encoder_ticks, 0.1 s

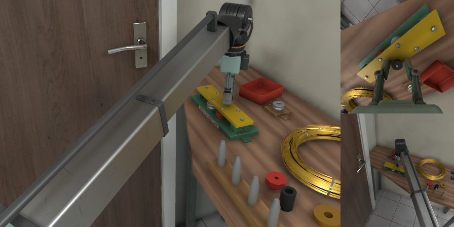R joints -36 104 264 279 0 -104 73, 835 579 63, 0 0 -100, 59 80 0, 39. Torso joints 415. Base. Camera 355 -196 519, 31 81 -50, 93 -36 0
1633,3227,264,279,2046,869,2877,39,415,0,0,2048

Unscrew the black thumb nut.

1633,3227,264,279,2047,868,3292,39,415,0,0,2048
